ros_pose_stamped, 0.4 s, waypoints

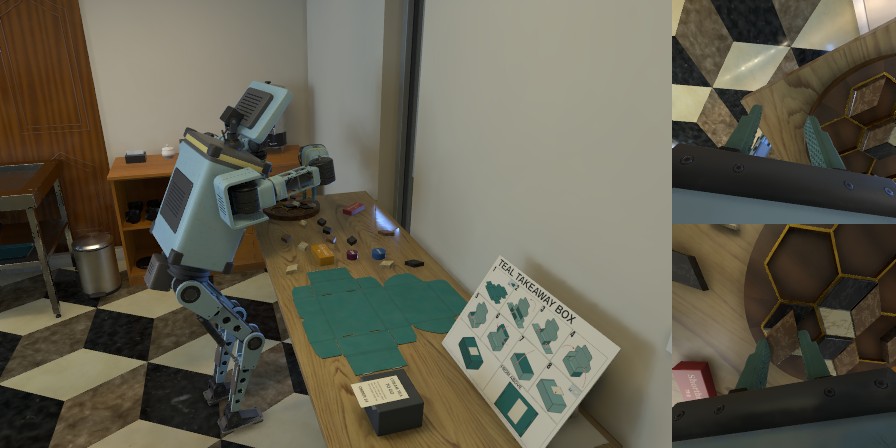R 485 86 73, -1 0 -100, -61 79 0, 35. L 342 316 87, 0 1 -100, 57 -82 -1, 52. Base. Camera -517 -1827 880, 47 79 -40, 86 -51 0
right_pose: {position: {x: 0.4852, y: 0.0858, z: 0.0730}, orientation: {x: 0.322, y: -0.947, z: -0.001, w: 0.005}}
right_gripper: {position: 0.0346}
left_pose: {position: {x: 0.3419, y: 0.3156, z: 0.0866}, orientation: {x: -0.954, y: -0.299, z: 0.000, w: 0.004}}
left_gripper: {position: 0.0516}
base: {forward: 0.0000, left: 0.0000, turn_left: 0.000}

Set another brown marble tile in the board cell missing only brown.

right_pose: {position: {x: 0.4750, y: 0.1186, z: 0.0638}, orientation: {x: 0.398, y: -0.917, z: -0.001, w: 0.001}}
right_gripper: {position: 0.0002}
left_pose: {position: {x: 0.3419, y: 0.3157, z: 0.0866}, orientation: {x: -0.954, y: -0.299, z: 0.000, w: 0.004}}
